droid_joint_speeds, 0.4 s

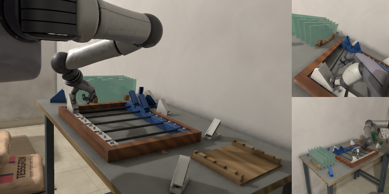R joints 90 11 65 120 -146 -83 154, 403 120 876, 17 41 -90, 93 -38 0, 39, tips 12 13 104, 20 64 105, 5 65 105, -8 34 55. Torso joints 780. Base. Camera -236 -578 1113, 82 53 -22, 55 -83 7

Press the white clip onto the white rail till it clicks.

[-0.08, -0.08, -0.05, -0.16, -0.05, 0.06, 0.01, 0.53, 0.000, 0.000, 0.000, 0.000, 0.000, 0.000, 0.000, 0.000, 0.000, 0.000, 0.000, 0.000, -0.001, -0.001, -0.001, -0.002]
